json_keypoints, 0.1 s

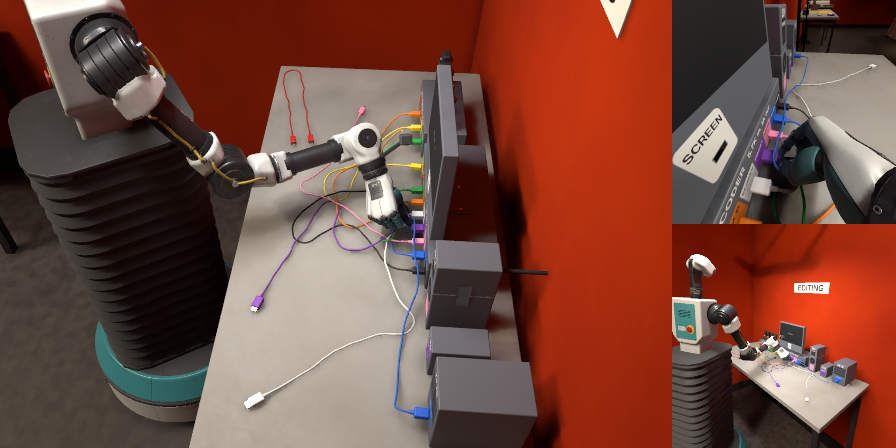R 515 -457 36, 50 -31 -81, -62 -78 -7, 0, tips 13 44 122, 18 60 126, 7 45 63, -10 43 56, -22 42 51. Base. Camera -81 -1243 1089, 31 60 -73, 89 -46 0
{"arm": {"points": [455.8, -418.8, 133.0, 521.5, -448.8, 36.6, 509.1, -464.4, 35.1], "thumb": [13.0, 44.4, 122.1], "index": [18.0, 59.9, 125.7], "middle": [6.6, 44.9, 63.1], "ring": [-10.2, 43.2, 55.7], "little": [-21.9, 41.8, 50.8]}, "base": [0.0, 0.0, 0.000]}

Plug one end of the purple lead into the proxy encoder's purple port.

{"arm": {"points": [462.5, -422.2, 135.2, 530.4, -451.8, 40.3, 518.3, -467.6, 38.6], "thumb": [17.0, 57.4, 117.1], "index": [19.0, 39.9, 117.7], "middle": [6.6, 45.0, 63.1], "ring": [-10.3, 43.5, 55.4], "little": [-21.5, 41.8, 50.9]}}
